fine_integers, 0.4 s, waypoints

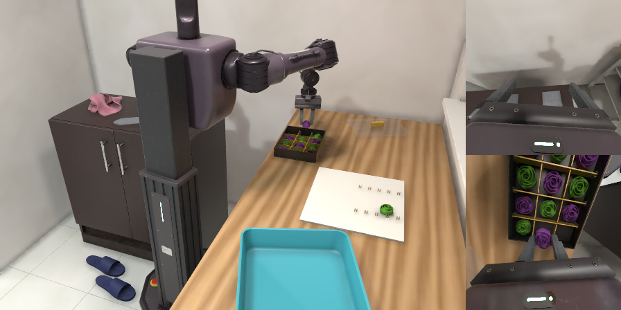R 591 -218 89, 0 0 -100, -42 91 0, 33. L 571 347 232, 73 18 -66, 8 -98 -18, 110. Base. Camera -956 -776 809, 75 46 -48, 51 -86 -2
59082,-21833,8945,6738,-30649,8,3345,57136,34661,23249,-26969,11,-11885,11000,0,0,0

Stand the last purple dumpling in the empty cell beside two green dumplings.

59302,-21447,8388,6756,-30696,-32,3078,57070,34520,23328,-26949,26,-11888,11000,1,3,0
